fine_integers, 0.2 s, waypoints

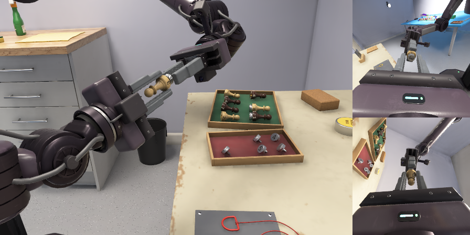R 444 284 193, -15 98 15, -42 -20 89, 26. L 439 317 198, 14 -98 -15, -95 -10 -28, 31. Camera 803 -10 350, -67 61 -43, 69 72 -5
44398,28410,19296,-5706,18232,21931,2564,43930,31666,19792,12875,-14872,14223,3087

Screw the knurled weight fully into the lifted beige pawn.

44405,28371,19397,-7895,16248,19884,0,43894,31849,19769,14365,-12365,12288,3087
